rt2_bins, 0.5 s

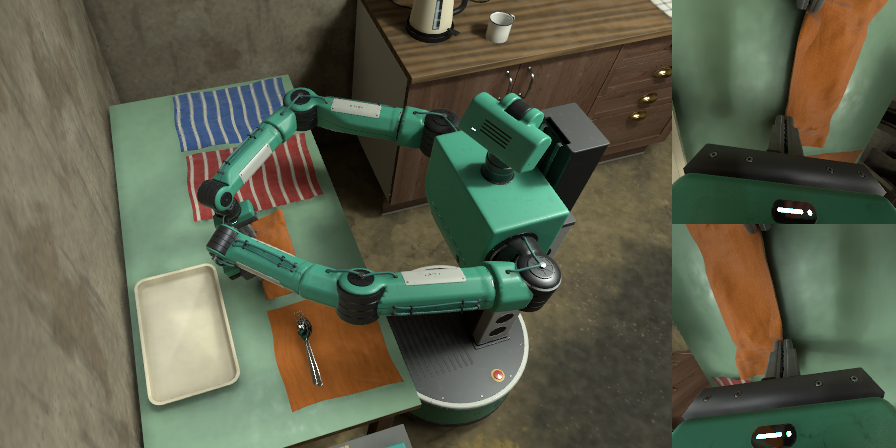R 640 -230 828, -35 3 -94, 94 -3 -35, 2. L 644 -88 829, -35 -4 -94, -94 2 35, 2. Base. Camera 721 729 2139, -20 -56 -80, -95 31 2

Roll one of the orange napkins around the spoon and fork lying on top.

0 130 128 127 128 128 128 248 130 128 127 128 128 128 248 128 128 128
